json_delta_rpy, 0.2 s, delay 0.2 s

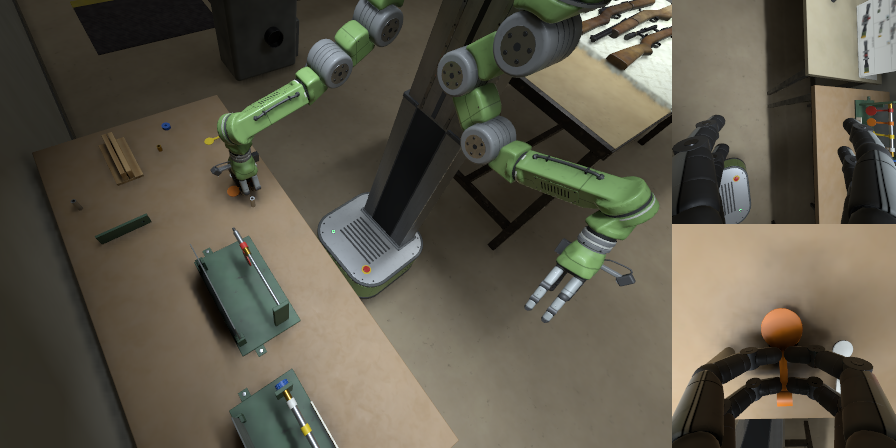R 529 -205 16, 1 0 -100, -8 -100 0, 1, tips 18 -9 129, 18 8 129, -18 9 130, -18 -10 130. L 218 589 261, 43 27 -86, 90 -13 41, 126, tips 18 74 147, 18 -74 147, -18 -74 147, -18 74 147. Base. Camera 806 427 948, -40 -33 -86, -77 62 12

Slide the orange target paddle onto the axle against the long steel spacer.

{"right": {"position": {"x": 0.0, "y": -0.5, "z": 6.7}, "grip": 0.00}}
